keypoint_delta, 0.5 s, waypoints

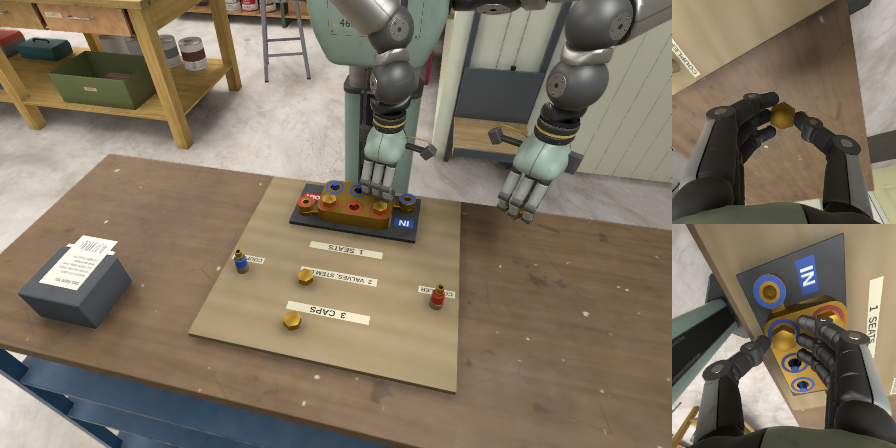R 90 540 646, 0 100 1, -45 1 -89, 30, tips 0 -25 145, 23 23 146, 0 23 147, -23 23 147. L 330 499 532, -4 100 -4, 68 6 73, 23, tips 0 19 144, 23 -15 145, 0 -21 147, -23 -16 145. Base. Camera 618, -1 71 70, 100 2 0

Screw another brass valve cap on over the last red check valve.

R501500501490500480509499517t500509498i500494499m500493499r500494499 L501500501489498488509500510t500495498i500500500m500509497r500500500 B500500500
